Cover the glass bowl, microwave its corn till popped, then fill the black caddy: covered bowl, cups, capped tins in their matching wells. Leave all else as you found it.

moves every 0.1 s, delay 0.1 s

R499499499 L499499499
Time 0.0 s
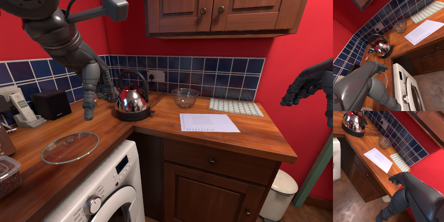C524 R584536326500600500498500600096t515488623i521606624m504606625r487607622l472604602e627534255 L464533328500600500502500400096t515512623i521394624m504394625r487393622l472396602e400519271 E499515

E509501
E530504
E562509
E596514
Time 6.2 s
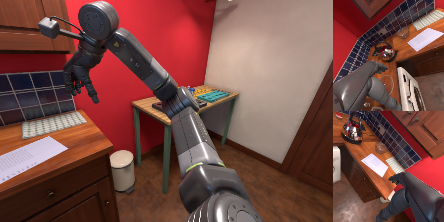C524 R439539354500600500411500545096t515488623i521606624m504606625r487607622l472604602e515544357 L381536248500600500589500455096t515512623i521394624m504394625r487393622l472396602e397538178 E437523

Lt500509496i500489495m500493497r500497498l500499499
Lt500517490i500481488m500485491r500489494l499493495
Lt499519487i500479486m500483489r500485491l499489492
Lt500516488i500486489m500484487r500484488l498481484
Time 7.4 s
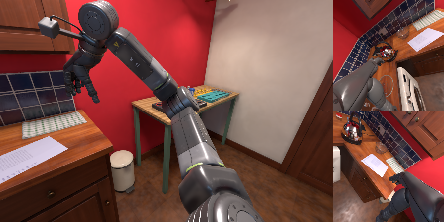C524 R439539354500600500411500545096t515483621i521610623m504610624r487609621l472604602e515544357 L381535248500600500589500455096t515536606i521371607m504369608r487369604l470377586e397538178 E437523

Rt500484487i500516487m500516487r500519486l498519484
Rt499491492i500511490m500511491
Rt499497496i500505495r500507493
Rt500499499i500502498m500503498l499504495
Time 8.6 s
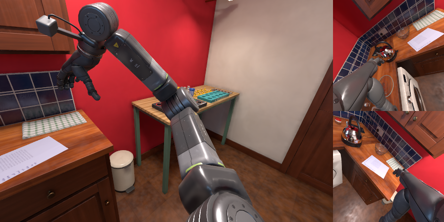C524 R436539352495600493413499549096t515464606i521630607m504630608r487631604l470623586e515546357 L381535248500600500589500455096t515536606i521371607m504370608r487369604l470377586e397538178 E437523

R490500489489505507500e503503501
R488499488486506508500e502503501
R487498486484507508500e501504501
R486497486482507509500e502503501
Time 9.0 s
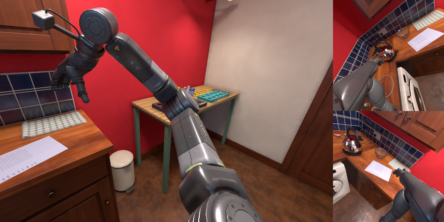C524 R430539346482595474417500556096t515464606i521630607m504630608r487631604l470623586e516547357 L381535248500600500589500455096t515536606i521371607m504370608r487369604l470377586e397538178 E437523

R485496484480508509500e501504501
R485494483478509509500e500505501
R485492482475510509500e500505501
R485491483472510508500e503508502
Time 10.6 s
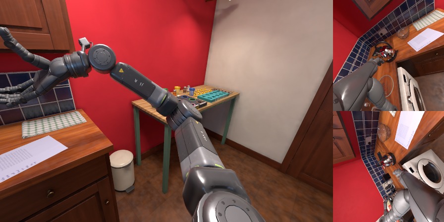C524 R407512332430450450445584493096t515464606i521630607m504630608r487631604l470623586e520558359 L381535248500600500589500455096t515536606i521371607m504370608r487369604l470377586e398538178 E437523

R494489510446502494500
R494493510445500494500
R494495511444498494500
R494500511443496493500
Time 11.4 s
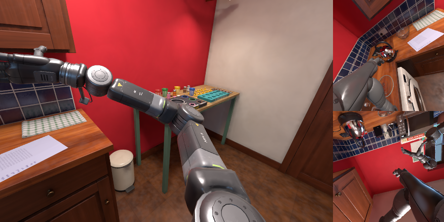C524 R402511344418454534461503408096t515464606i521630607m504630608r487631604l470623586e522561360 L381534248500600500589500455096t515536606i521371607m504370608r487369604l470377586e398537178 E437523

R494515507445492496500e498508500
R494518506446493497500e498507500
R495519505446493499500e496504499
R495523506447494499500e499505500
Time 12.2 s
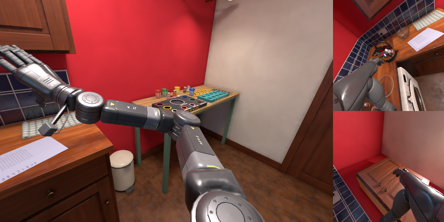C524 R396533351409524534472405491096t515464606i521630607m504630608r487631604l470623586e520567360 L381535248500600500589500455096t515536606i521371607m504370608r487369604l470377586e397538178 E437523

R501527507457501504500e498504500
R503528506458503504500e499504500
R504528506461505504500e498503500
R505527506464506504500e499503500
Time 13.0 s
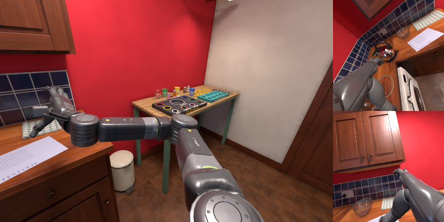C524 R400557357407534509489448585096t515464606i521630607m504630608r487631604l470623586e519569360 L381535248500600500589500455096t515536606i521371607m504370608r487369604l470377586e397538178 E437523

R509522504478509504500e499502500
R510521503480509503500e499502500
R510518502483509503500e499502500
R509516502485508503500e499502500
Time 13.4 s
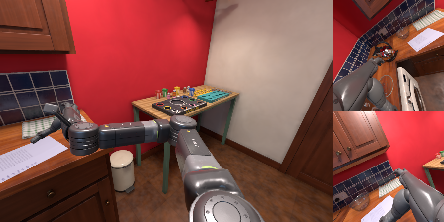C524 R403567359406532511503476597096t515464606i521630607m504630608r487631604l470623586e518570359 L381535248500600500589500455096t515536606i521371607m504370608r487369604l470377586e397538178 E437523

R508514501487507503500e499501500
R508512501489506502500e500500500
R507509501492505501500
R505507501494504501500
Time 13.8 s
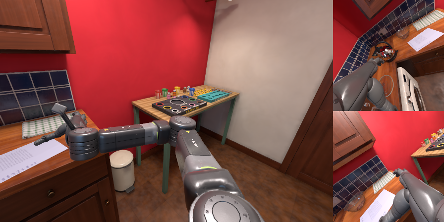C524 R407573360406531514513495599096t515464606i521630607m504630608r487631604l470623586e518571359 L381535248500600500589500455096t515536606i521371607m504370608r487369604l470377586e398538178 E437523

R504504499496503501500
R503501499498502500500
R501500499499501500500
hold
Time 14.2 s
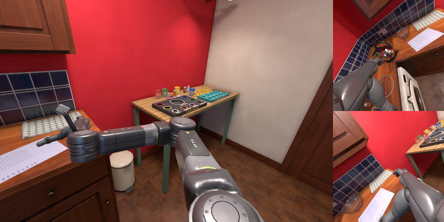C524 R408575361406531516517500599096t515464606i521630607m504630608r487631604l470623586e518571359 L381535248500600500589500455096t515536606i521371607m504370608r487369604l470377586e397538178 E437523

hold
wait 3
R501497498
hold
R501497498
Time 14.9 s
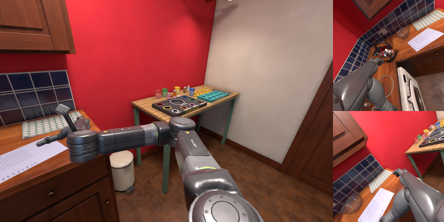C524 R408575360406531516517500598096t515464606i521630607m504630608r487631604l470623586e518571359 L381535248500600500589500455096t515536606i521371607m504370608r487369604l470377586e397538178 E437523

R501498498
hold
E501500
E514503
E540508
E574514
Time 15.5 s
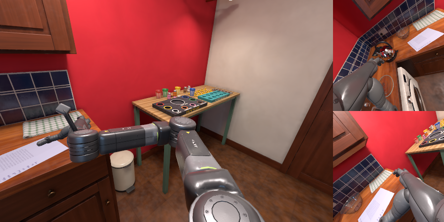C525 R415575365407531521522500598096t515464606i521630607m504630608r487631604l470623586e524571358 L382535254500600500587500450096t515536606i521371607m504370608r487369604l470377586e395538183 E440523

E607520
E633524
E647527
E646526
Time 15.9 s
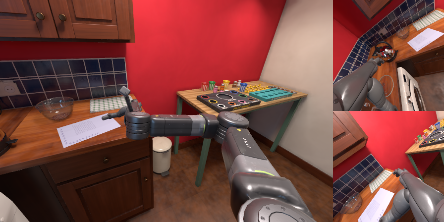C530 R478573389424531557560500580096t515464606i521630607m504630608r487631604l470623586e575569338 L403533301500600500559500419096t515536606i521371607m504370608r487369604l470377586e386536230 E464528

E632524
E607519
E572513
hold
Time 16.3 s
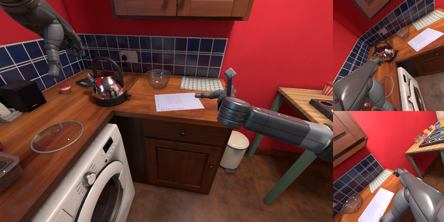C536 R564570379464531588593500538096t515464606i521630607m504630608r487631604l470623586e622567285 L455531342500600500509500400096t515536606i521371607m504370608r487369604l470377586e404533290 E495533

hold
hold
hold
hold
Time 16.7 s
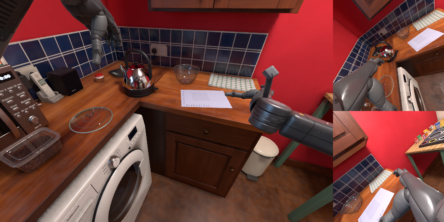C537 R577570373472531591596500529096t515464606i521630607m504630608r487631604l470623586e626567274 L465530346500600500500500400096t515536606i521371607m504370608r487369604l470377586e410533299 E500534

hold
L500501499t500500501i500501501m500501501l500499500
L501509503t500494506i500506505m500506505r500506505l502506507e497501499
L503520508500501500500t500488510i500512510m500512510r500511510l502511511e492504497
L504532514i500512510m500512510r500511509e487504494
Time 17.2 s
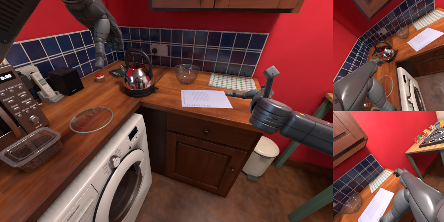C537 R577570373472531591596500529096t515464606i521630607m504630608r487631604l470623586e626567274 L466534347500600500500500400096t515531611i521376612m504375613r487374609l471382591e408534298 E500534

R499499499 L505541518500502500500t500491506i500513509m500512509r500512509l501511509e488505495
L506545519t500494503i500514508m500513508r500513508l500511508e491512499
L507548519500502499500t500496502i500514507m500513506r500512507l500511507e495521504
L507549520501502499500t500496502i500513504m500513503r500512504l500511506e499525507
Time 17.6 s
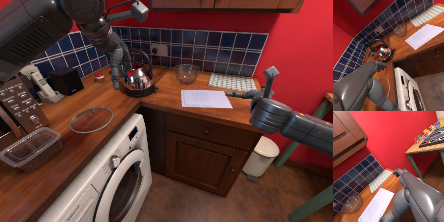C537 R577570373472531591596500529096t515464606i521630607m504630608r487631604l470623586e627567274 L469553356500600499497499400096t515521618i521392623m504391624r487390620l472397603e405539298 E500534

L507548521501502500500t500495503i500511502m500512501r500512502l500508504e501527506
L507547520501502500500t500493504m500511500r500511501l500504502e505529509
L507547520500502500500t500493504i500506500m500506500r500505500
L507545519500502500500t500490503i500505500m500505500r500505500l500501501
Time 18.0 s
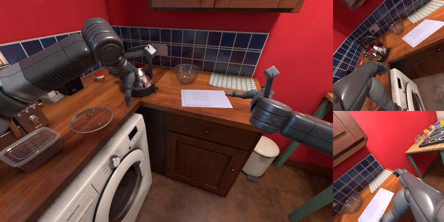C537 R577570372472531591596500529096t515464606i521630607m504630608r487631604l470623586e627566274 L472573364500600500494499400095t515514622i521404625m504405625r487403622l472404606e406550301 E500534

L506540517501502500500t500489502r500504500
L504531512t500490501l500502501
L502521508500501500500t500493500
L501509503t500496501i500502501m500501501
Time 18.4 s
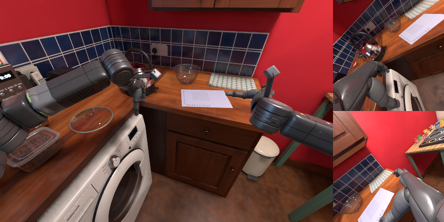C537 R577570372472531591596500529096t515464606i521630607m504630608r487631604l470623586e627566274 L475587370500600500492500400080t515502624i521408625m504407625r488407622l472406608e408557303 E500534

L500503501t500490501i500505500m500503500
Lt500498500i500499500m500501500
L499499499i500498500
Li500497500m500499500
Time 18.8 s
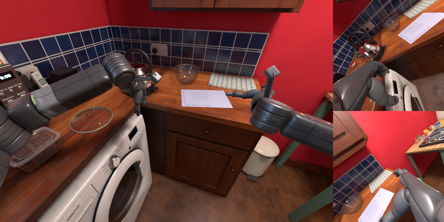C537 R577570372472531591596500529096t515464606i521630607m504630608r487631604l470623586e627566274 L475588371500600500492500400074t515497624i521408626m504409625r488407622l472406607e409558303 E500534

hold
L499498498
L498497498
L498497498
hold
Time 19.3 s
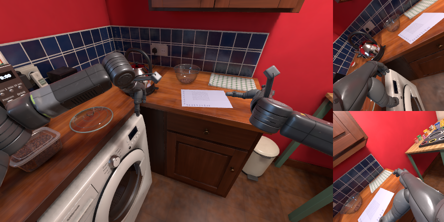C537 R577570372472531591596500529096t515464606i521630607m504630608r487631604l470623586e627566274 L475588371500600500492500400076t515499624i521408626m504408625r488407622l472406607e408558303 E500534

hold
hold
B501500502
B502498507
B504496515
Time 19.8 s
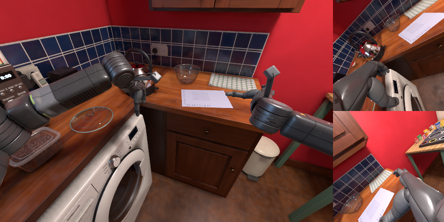C537 R577570372472531591596500529096t515464606i521630607m504630608r487631604l470623586e627566273 L475588371500600500492500400076t515499624i521408626m504408625r488407622l472406607e409558303 E500534

B507493524
B510491532
B513489539
B515488546
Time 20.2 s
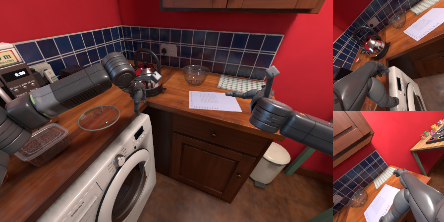C537 R577570373472531591596500529096t515464606i521630607m504630608r487631604l470623586e627567272 L475588371500600500492500400076t515499624i521408626m504408625r488407622l472406607e409558304 E500534

B517486553
B519485560
B521484566
B523482571
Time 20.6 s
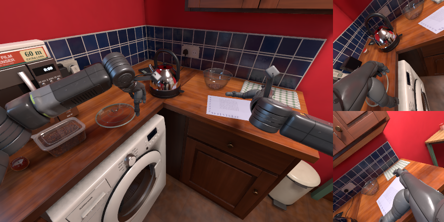C537 R577570373472531591596500529096t515464606i521630607m504630608r487631604l470623586e626567274 L475588371500600500492500400076t515499624i521408626m504408625r488407622l472406607e408558303 E500534

B524481575
B526480579
B527480581
B527479583
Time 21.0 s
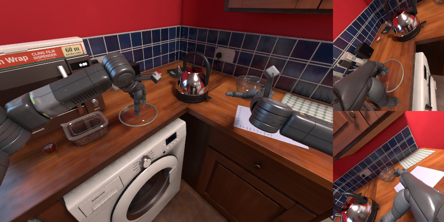C537 R577570373472531591596500529096t515464606i521630607m504630608r487631604l470623586e626567274 L475588371500600500492500400076t515499624i521408626m504408625r488407622l472406607e408558303 E500534

B528479585
B528478587
B528479587
B528479586
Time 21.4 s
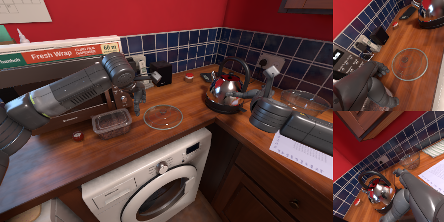C537 R577570372472531591596500529096t515464606i521630607m504630608r487631604l470623586e626566269 L474588371500600500492500400076t515499624i521408626m504408625r488407622l472406607e409558305 E500534

B528479584
B526479581
B525481577
B523482573
